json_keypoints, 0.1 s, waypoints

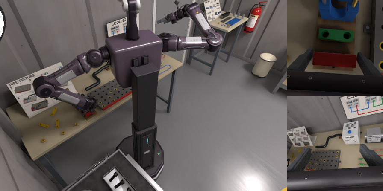R 374 -380 567, 62 61 -50, 51 -79 -33, 110. L 199 337 46, 43 15 -89, 32 -95 0, 100. Base. Camera -818 340 1126, 64 -31 -70, -42 -91 0
{"right": {"points": [300.2, -452.7, 626.6, 341.2, -328.3, 588.4, 407.7, -431.3, 545.2]}, "left": {"points": [147.3, 319.1, 152.5, 218.2, 279.9, 45.6, 179.9, 393.6, 45.8]}, "base": [0.0, 0.0, 0.000]}

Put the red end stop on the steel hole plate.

{"right": {"points": [300.0, -452.6, 626.2, 341.1, -328.2, 588.1, 407.6, -431.3, 545.0]}, "left": {"points": [148.2, 319.6, 148.9, 219.1, 280.1, 42.0, 180.8, 393.9, 42.0]}, "base": [-0.5, -0.3, 0.001]}
